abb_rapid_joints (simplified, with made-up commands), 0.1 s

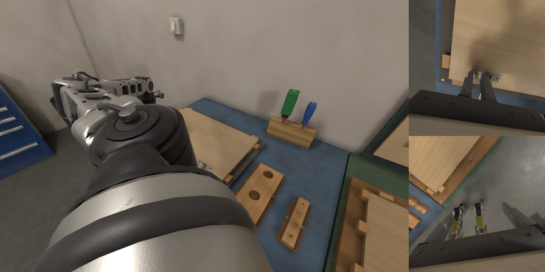R joints 100 47 -85 118 -78 98 -108, 369 -162 1049, 0 0 -100, 0 -100 0, 110. L joints 100 122 -114 62 93 -74 -28, 33 732 853, 1 0 -100, 53 -85 1, 17. Torso joints 420. Base. Head 72 39. Camera 66 82 1304, 24 74 -63, 95 -31 0
T_ROB_R: MoveAbsJ [100.2,47.1,-84.6,118.0,-77.7,98.0,-107.9], v10, fine, tool0;
T_ROB_R: g_MoveTo 110.0;
T_ROB_L: MoveAbsJ [99.6,122.5,-113.7,62.1,93.1,-73.8,-27.6], v10, fine, tool0;
T_ROB_L: g_MoveTo 16.9;
Set_torso [419.5];
Set_base [0.0,0.0,0.0];
Set_head [72.1,38.9];

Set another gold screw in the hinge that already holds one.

T_ROB_L: MoveAbsJ [96.2,124.3,-109.1,68.1,92.3,-75.6,-23.7], v300, fine, tool0;
Set_head [72.0,38.9];
